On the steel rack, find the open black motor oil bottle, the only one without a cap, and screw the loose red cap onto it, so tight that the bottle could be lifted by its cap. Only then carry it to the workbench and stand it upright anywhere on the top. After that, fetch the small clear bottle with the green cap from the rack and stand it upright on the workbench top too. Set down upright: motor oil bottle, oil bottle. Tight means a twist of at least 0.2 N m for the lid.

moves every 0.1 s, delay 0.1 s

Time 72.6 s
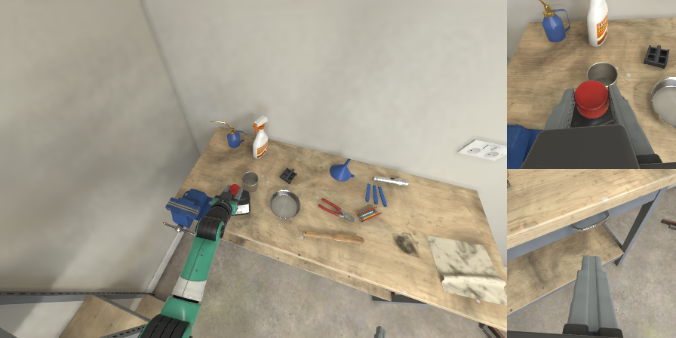C557 R605705223561564547561500420000e527631165 L481667336518558580598500478039e457619228

L501500501
L501502501
L501504501
L500504501
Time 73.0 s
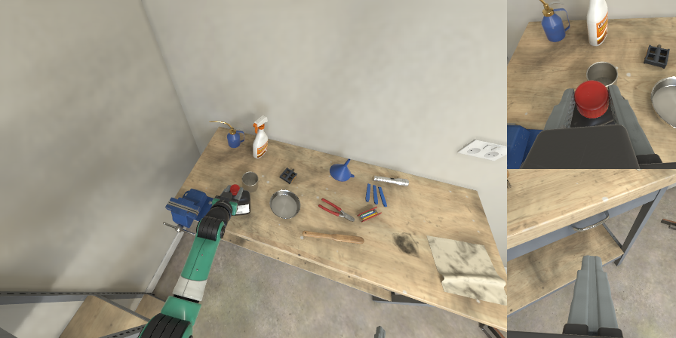C557 R605705223561564547561500420000e527631165 L481668336518558580598500478039e458619229

L500504501
L500504500
L500504500
L500504500
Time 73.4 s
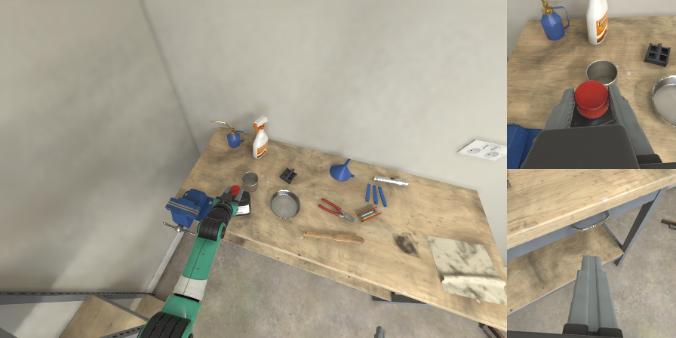C557 R605705223561564547561500420000e527631165 L481670336518557580598500478039e458618229

L499504501
L499505500
L499498499
hold
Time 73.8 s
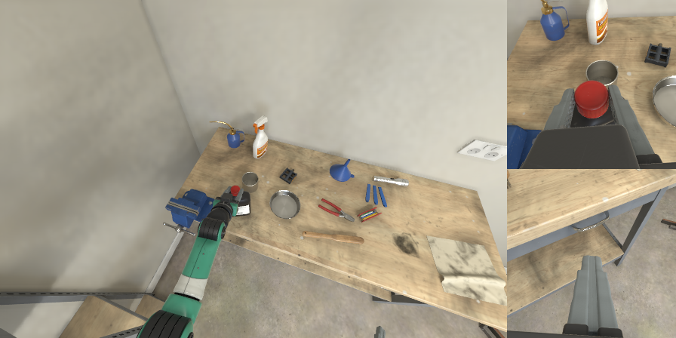C557 R605705224561564547561500420000e527631165 L481671337518557580598500478039e458618230

hold
hold
hold
hold
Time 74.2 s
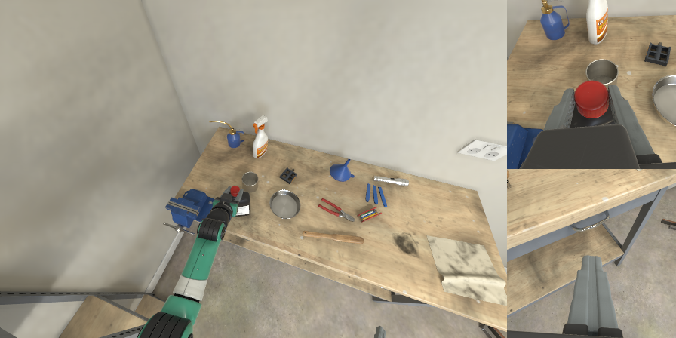C557 R605705223561564547561500420000e527631165 L481671336518557580598500478039e458618229

L500500501500500500540
L500500501500500500540
L500500501500500500540
L499502499499500500527
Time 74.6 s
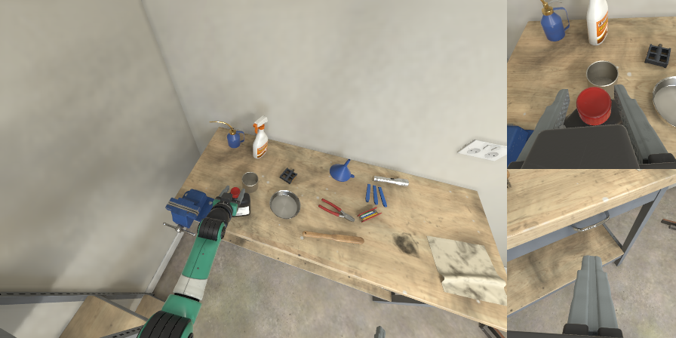C557 R605705224561564547561500420000e527631165 L481670337518557580598500478060e458618230

hold
hold
L499499495
L497496483
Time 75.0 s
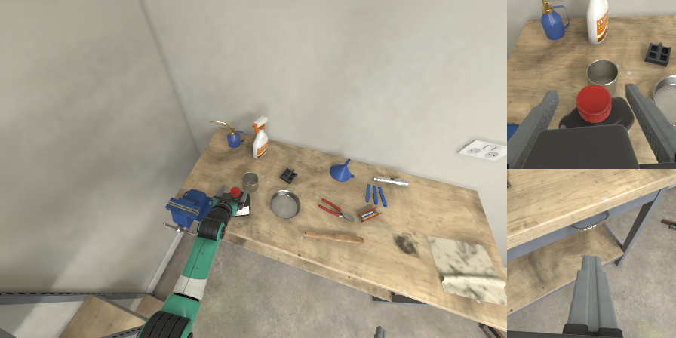C557 R605705224561564547561500420000e527631165 L481671336518558580598500478079e458618230

L494493468500500501500
L491491452501499501500
L489492443501497500500
L489496437501495500500
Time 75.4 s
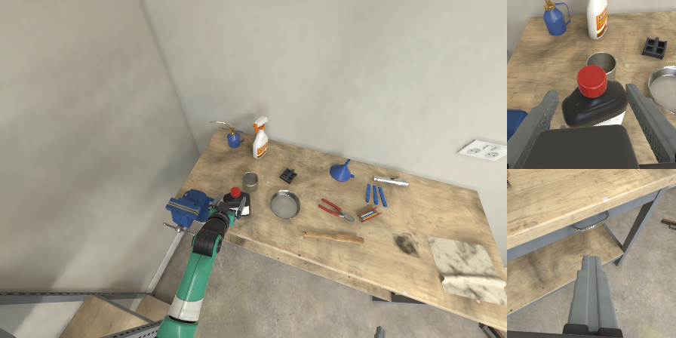C557 R605705224561564547560500420000e527631165 L479668325517557580598500479079e456625219

L489501436501494500500
L491505435501493500500
L491509435501492499500
L492510436501492499500
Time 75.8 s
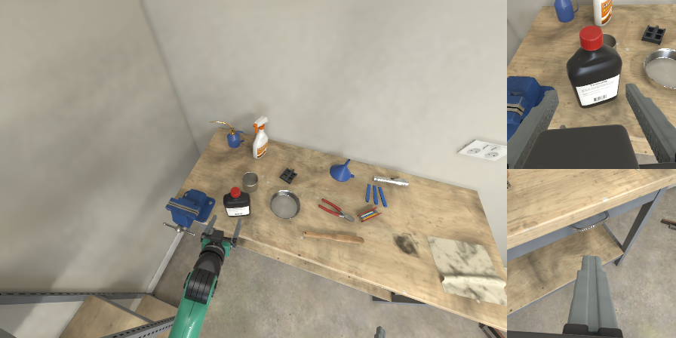C557 R605705223561564547560500420000e527631165 L475668302511557582599501486079e452634196

L492511436501492500500
L492510437501493500500
L492510440501494500500
L493509446501495500500
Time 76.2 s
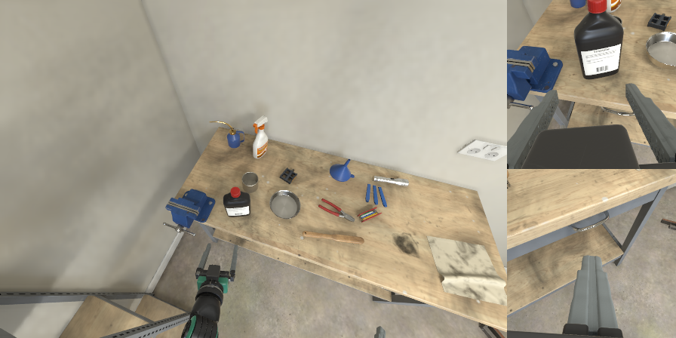C557 R605705223561564547560500420000e527631165 L472672280503556583600500496079e445635176

L494508455
L496506465501498500500
L497505475
L499502486501499500500
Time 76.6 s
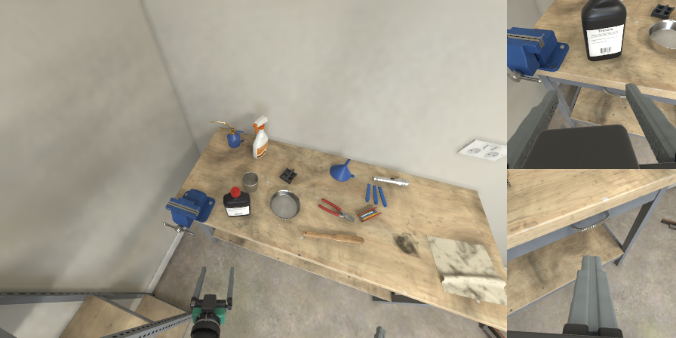C557 R605705223561564547560500420000e527631165 L470674266500555583600501499079e435632165

hold
hold
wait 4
L500501499
hold
